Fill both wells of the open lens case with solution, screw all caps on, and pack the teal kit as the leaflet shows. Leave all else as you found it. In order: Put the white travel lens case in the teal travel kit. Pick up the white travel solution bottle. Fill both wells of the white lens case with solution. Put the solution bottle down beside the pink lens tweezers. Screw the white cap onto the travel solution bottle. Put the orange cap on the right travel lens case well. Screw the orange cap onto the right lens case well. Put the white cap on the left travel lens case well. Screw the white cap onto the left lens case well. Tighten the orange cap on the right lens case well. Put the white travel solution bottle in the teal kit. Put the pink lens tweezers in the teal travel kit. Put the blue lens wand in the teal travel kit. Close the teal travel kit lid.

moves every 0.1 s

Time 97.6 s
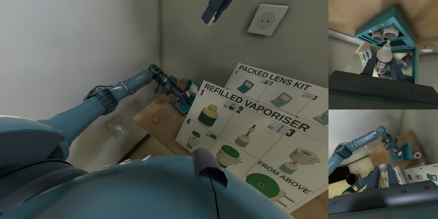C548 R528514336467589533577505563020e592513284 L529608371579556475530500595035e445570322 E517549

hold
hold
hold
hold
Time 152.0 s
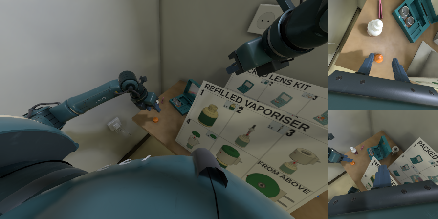C548 R549541325495577564592478533000e617528268 L488608344533593517590475464048e404574304 E517549

L502509494491489513500
L501509495491489513500
L501509495491489513500
L500509495491489512500
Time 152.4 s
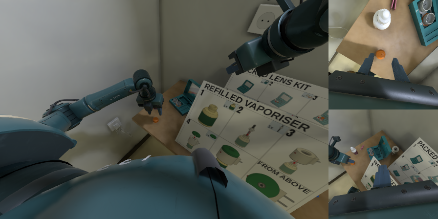C548 R549541325495577564592478533000e617528268 L489612342515599509597487480048e415576310 E517549

L499508497493491510500e517498510
L499506498495494508500e510493510
L499503499497497505500e505494507
hold
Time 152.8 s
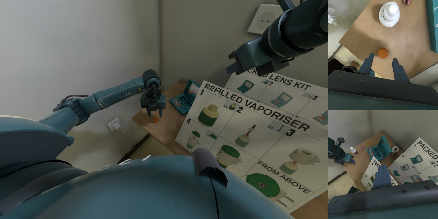C548 R549541325495577564592478533000e617528268 L489615340500600500600500492048e420574314 E517549

hold
L501509499
L501518499
L501518499
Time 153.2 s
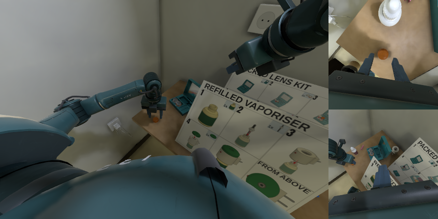C548 R549541325495577564592478533000e617528268 L489618340500600500600500492048e420575313 E517549

L500513500
L500509500
L500507500
L500505500
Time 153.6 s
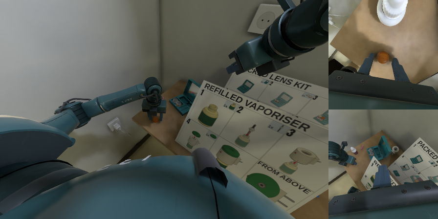C548 R549541325495577564592478533000e617528268 L489623340500600500600500492048e420577312 E517549

L500503500
hold
hold
L500500500500500500479
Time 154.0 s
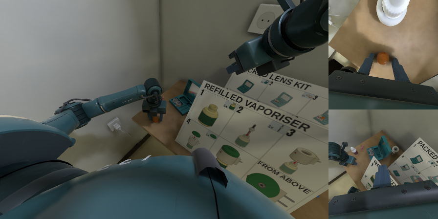C548 R549541325495577564592478533000e617528268 L489624340500600500600500492048e420577312 E517549

hold
hold
hold
hold
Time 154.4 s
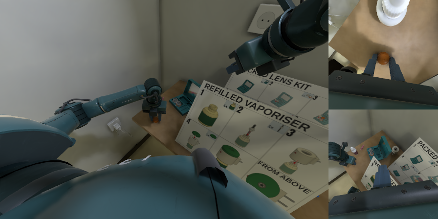C548 R549541325495577564592478533000e617528268 L489624340500600500600500492032e420577312 E517549

hold
hold
hold
L500493500
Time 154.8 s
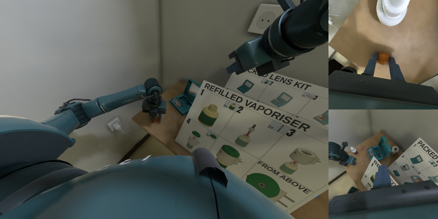C548 R549541325495577564592478533000e617528268 L489624340500600500600500492032e420577312 E517549

L500487500
L500490500
hold
hold
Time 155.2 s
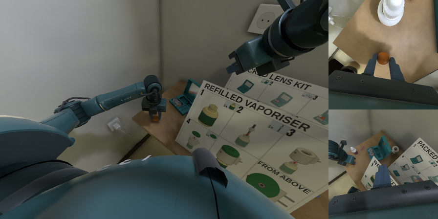C548 R549541325495577564592478533000e617528268 L489620340500600500600500492032e420576313 E517549

L500499500
R500495500e500493499 L500495500e499495500
R500487500e500485499 L500487500e499487499
R500479500e500479500 L500479500e499480499
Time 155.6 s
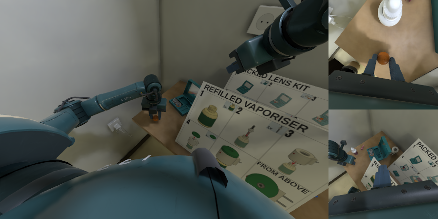C548 R549541325495577564592478533000e617527267 L489620340500600500600500492032e420576313 E517549

R500475500e499476500 L500475500e499477500
R500474500e499476501 L500474500e499477501
R500476500e499477500 L500476500e499478501
R500480500e500480500 L500480500e499480500
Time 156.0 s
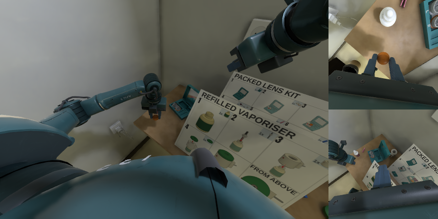C548 R549539325495577564592478533000e617526268 L489618340500600500600500492032e420575313 E517549

R500484500e501482500 L500484500e499482499
R500490500e501486499 L500490500e499485498
Re500494500
hold
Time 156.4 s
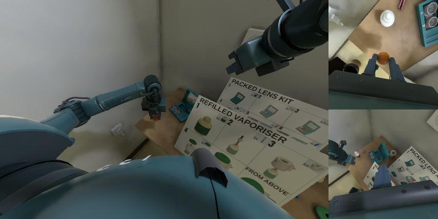C548 R549541326495577564592478533000e617527267 L489620340500600500600500492032e420576313 E517549

hold
hold
hold
B500502497
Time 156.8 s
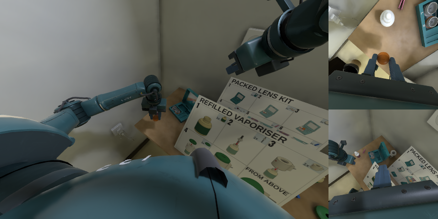C548 R549541325495577564592478533000e617527267 L489620340500600500600500492032e420576313 E517549

B503506488
B507513475
R500500501 B511520462
B514525452
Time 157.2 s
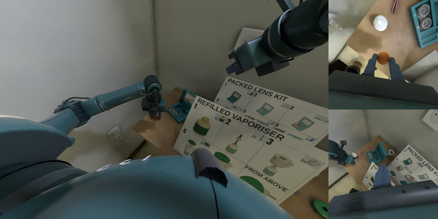C548 R549541326495576564592478533000e616527267 L489620340500600500600500492032e420576315 E517549

L500500500 B517529444
B519532438
B520533434
B520533434
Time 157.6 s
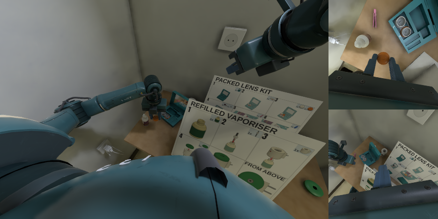C548 R549541325495577564592478533000e617527267 L489620340500600500600500492032e420576313 E517549

B519532437
B517529442
B515525450
B511520461
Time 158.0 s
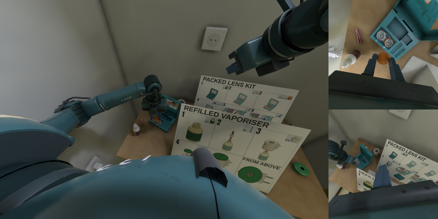C548 R549541325495577564592478533000e617527266 L489620340500600500600500492032e421576315 E517549

B508514473
B504507486
hold
hold
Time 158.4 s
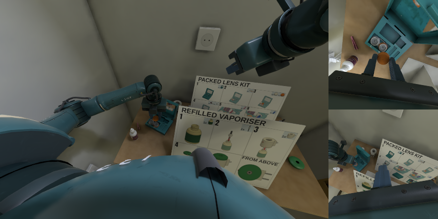C548 R549541325495577564592478533000e617527267 L489620340500600500600500492032e420576313 E517549

hold
hold
R498500500 L500499501
R492501497501497498500 L500493502500497500500
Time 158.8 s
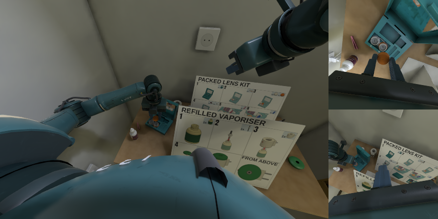C548 R549541325495577564592478533000e617527267 L489620340500600500600500492032e420576313 E517549

R483503493501493496500 L499489503500494500500
R471511490502489494500 L498504504500491500500
R463521488503487493500 L498523505500489500500
R460528487503486493500 L499529503500490500500
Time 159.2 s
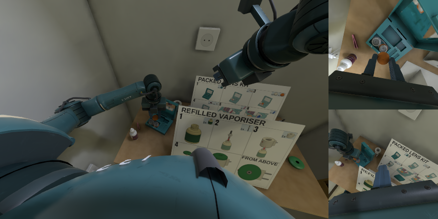C548 R537546322492575566584470545000e612527273 L488622342499600499600501504032e420577312 E517549

R460530487503487493500 L500522502501489499500
R461532487503488492500 L500511500501473499500
R462535488503489492500 L500503500500455499500
R464537490503490492500 L500500500500447499500
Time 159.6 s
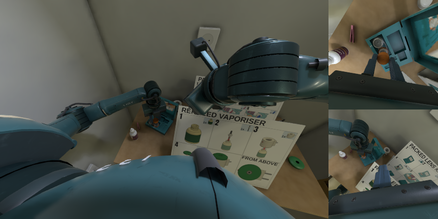C548 R521559316489573567571458557000e601531282 L488628342500600500591500542032e421581309 E517549

R465538491503492493500 L500500500500445500500
R467540492502493493500 L500500500500444500500e505509495
R469542493502494493500 L500500500500444499500e504505497
R473544495502495493500 L500500500500445499500
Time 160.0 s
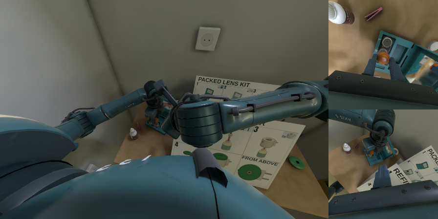C548 R508574313489572568560450562000e586536291 L488628342500600500541500591032e423585307 E517549

R475546497502496493500 L500500501500449499500
R478548499501497493500e468525507 L500500500499467500500
R481549501501498494500 L500500500500487500500
R485549504501500494500
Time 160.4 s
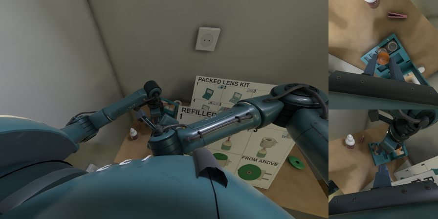C548 R497597312494571570550442564000e572546294 L488628342500600500482500598032e425588305 E517549

R487550506501501494500
R490551509500502494500
R494551512500503494500
R498550515500504494500
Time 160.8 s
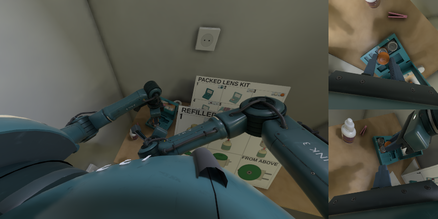C548 R493619316503571571546436562000e561556294 L488628342500600500482500598032e425588305 E517549

R501547518499505494500e486531490
R503538518499505496500e493530489
R504527516499504497500e495522491
R503514510
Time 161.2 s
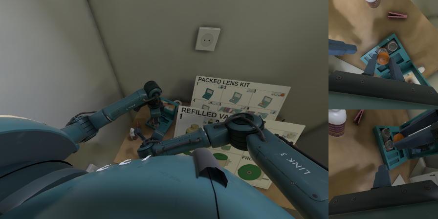C548 R494635324513571570546434559000e556567290 L488628342500600500483500598032e425588305 E517549

hold
hold
hold
R502504503500501500500 L499507500500500494490
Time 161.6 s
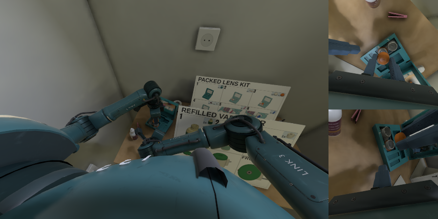C548 R494637324513571570546434559000e556568289 L488628342500600500483500598032e425588305 E517549

R504508506 L497513499500500488500
R505508507499501500500 L497514499501500486500
R504504507 L499511499503500487500
R503502504 L500508500502500490500
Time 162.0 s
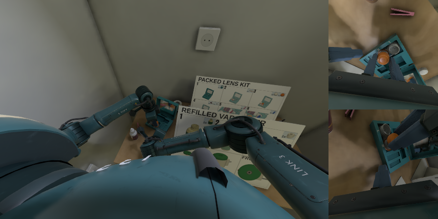C548 R496639327514571569547434559000e556569289 L488633342516599501483502598032e417590298 E517549

L500505500501500493500
R500500500 L500504500
hold
L502501501
